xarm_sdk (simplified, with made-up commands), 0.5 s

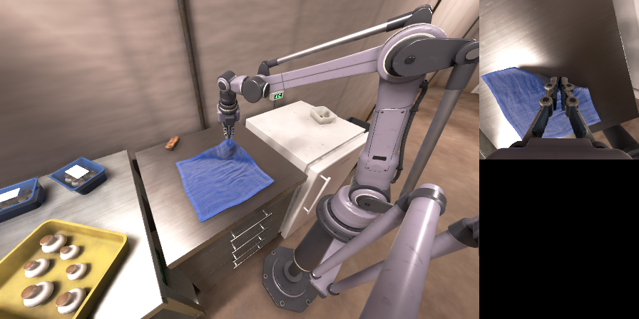R 495 60 132, 20 -14 -97, -59 -81 0, 4. Camera 59 422 521, 52 -51 -69, -70 -72 0
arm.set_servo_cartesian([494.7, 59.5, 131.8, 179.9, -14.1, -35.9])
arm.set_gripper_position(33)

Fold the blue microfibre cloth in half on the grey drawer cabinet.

arm.set_servo_cartesian([449.6, 54.4, 137.7, 180.0, -18.0, -29.1])
arm.set_gripper_position(0)
